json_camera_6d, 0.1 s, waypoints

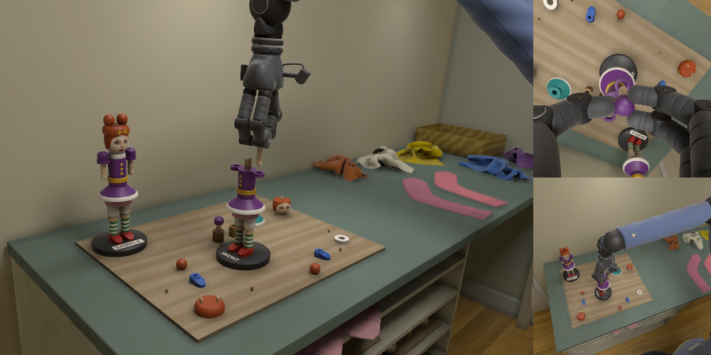R -12 -67 946, -7 95 30, -35 26 -90, 12, tips 0 -19 158, 15 15 160, -15 16 159. Camera 488, 6 -95 -30
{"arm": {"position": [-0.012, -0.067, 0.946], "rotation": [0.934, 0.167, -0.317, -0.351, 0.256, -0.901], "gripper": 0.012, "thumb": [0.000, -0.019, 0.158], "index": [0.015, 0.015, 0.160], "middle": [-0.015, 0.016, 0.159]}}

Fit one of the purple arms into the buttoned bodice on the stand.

{"arm": {"position": [-0.012, -0.059, 0.951], "rotation": [0.933, 0.176, -0.314, -0.349, 0.230, -0.908], "gripper": 0.000, "thumb": [0.000, -0.016, 0.156], "index": [0.015, 0.013, 0.159], "middle": [-0.015, 0.014, 0.159]}}
